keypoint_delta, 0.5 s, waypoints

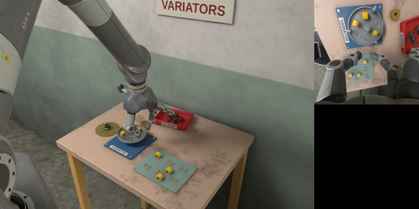R -67 562 800, 4 99 13, 73 -12 68, 25, tips 0 -25 176, 30 121 160, 0 23 178, -30 124 157. Camera 665, -1 50 87, 100 3 0

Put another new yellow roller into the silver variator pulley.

R544534459508499486508501486t500501500i500505496m500500500r500501499
